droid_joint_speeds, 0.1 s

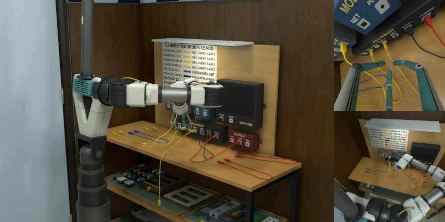R joints 93 49 -92 114 -111 59 34, 580 -49 97, 46 32 -83, -67 -49 -56, 25, tips 0 -19 200, 17 9 199, -16 10 199. Torso joints 298. Base. Camera -1025 -1635 717, 66 71 -23, 73 -68 -1

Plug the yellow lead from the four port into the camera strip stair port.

[-0.01, 0.09, 0.00, -0.16, 0.62, 0.00, -1.07, 0.85, 0.000, 0.000, 0.000, 0.000, 0.000, 0.000, 0.000, 0.000, 0.000, 0.000, 0.000, 0.000, 0.00]
